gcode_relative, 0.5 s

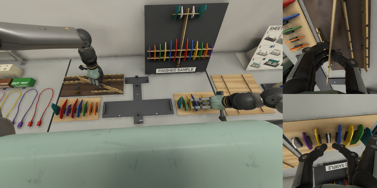R 341 -414 55, 34 14 -93, -5 99 14, 12, tips 0 -16 145, 23 101 130, 0 14 146, -23 102 130. L 515 252 69, -15 6 -99, 91 -38 -17, 0, tips 0 9 144, 23 -7 146, 0 -7 146, -23 -7 146. Base. Camera 117 -5 682, 45 -3 -89, -6 -100 0

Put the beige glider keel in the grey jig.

T1 G91 G1 X0.1 Y-0.3 Z-0.2 A0.0 B0.0 C0.0 S12.4
T2 G91 G1 X-24.0 Y-69.5 Z6.8 A-0.5 B0.2 C-18.9 S0.0
